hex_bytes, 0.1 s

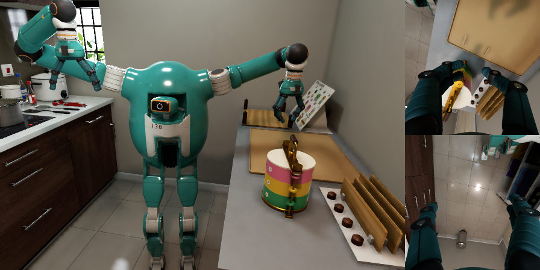R -432 162 856, 0 100 0, 100 0 7, 126, tips 0 -75 146, 12 74 147, -12 74 147. L 334 275 915, 0 100 0, 98 0 21, 33, tips 0 26 145, 12 -24 146, -12 -25 146. Base. Camera 519, 1 36 93, 100 -3 0

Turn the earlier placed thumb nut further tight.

8008008008008008000008008008008008008008008008008C98547D6800800800BCA800800800800800800800800800800800800
